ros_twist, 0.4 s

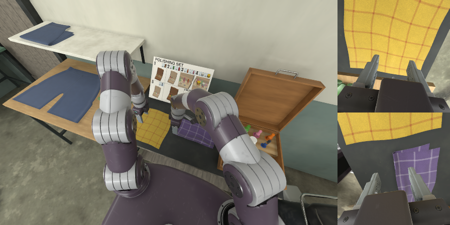R 403 125 106, -1 -2 -100, 100 0 -1, 60. L 400 343 105, -1 -1 -100, -100 0 1, 60. Base. Head 21 54. Camera 11 28 795, 55 21 -81, 36 -93 0

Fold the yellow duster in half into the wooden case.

right_twist: {linear: {x: 0.017, y: 0.172, z: -0.007}, angular: {x: 0.09, y: -0.09, z: -0.01}}
right_gripper: {position: 0.060}
left_twist: {linear: {x: 0.014, y: 0.174, z: -0.006}, angular: {x: 0.00, y: 0.00, z: 0.00}}
left_gripper: {position: 0.060}
cmd_vel: {linear: {x: 0.000, y: 0.000}, angular: {z: 0.000}}
head: {pan: 0.00, tilt: 0.00}
